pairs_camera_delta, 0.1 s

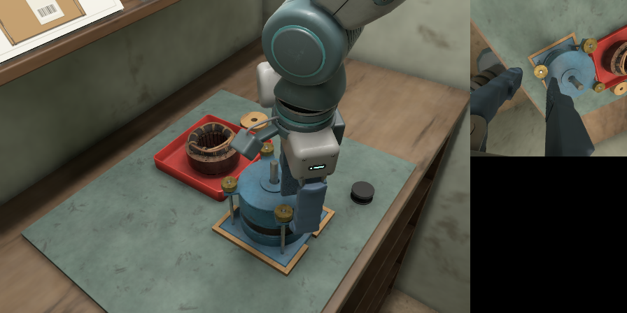R 80 47 550, 4 65 76, -15 -75 64, 46. Camera 545, -6 -74 -66

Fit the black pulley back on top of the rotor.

position x=+21 y=-13 z=+6 rotation rx=-2.0 ry=-18.2 rz=-17.0
